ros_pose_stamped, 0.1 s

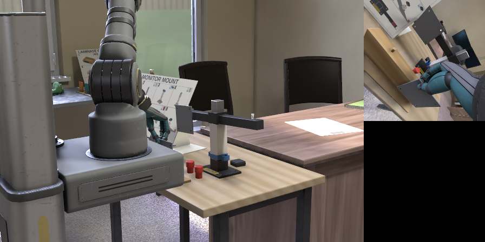R 338 291 122, 0 -19 -98, 100 0 0, 0, tips 13 35 104, 19 44 105, 5 44 106. Base. Camera -418 -994 514, 53 82 -22, 83 -55 -2
pose: {position: {x: 0.3377, y: 0.2910, z: 0.1219}, orientation: {x: 0.704, y: 0.703, z: -0.067, w: 0.069}}
gripper: {position: 0.0000}
thumb: {thumb_x: 0.0125, thumb_y: 0.0352, thumb_z: 0.1042}
index: {index_x: 0.0195, index_y: 0.0444, index_z: 0.1046}
middle: {middle_x: 0.0052, middle_y: 0.0442, middle_z: 0.1058}
base: {forward: 0.0000, left: 0.0000, turn_left: 0.000}

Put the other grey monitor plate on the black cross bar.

pose: {position: {x: 0.3361, y: 0.2769, z: 0.1547}, orientation: {x: 0.709, y: 0.695, z: -0.114, w: 0.044}}
thumb: {thumb_x: 0.0185, thumb_y: 0.0724, thumb_z: 0.0797}
index: {index_x: 0.0157, index_y: 0.0274, index_z: 0.0953}
middle: {middle_x: 0.0034, middle_y: 0.0243, middle_z: 0.0926}
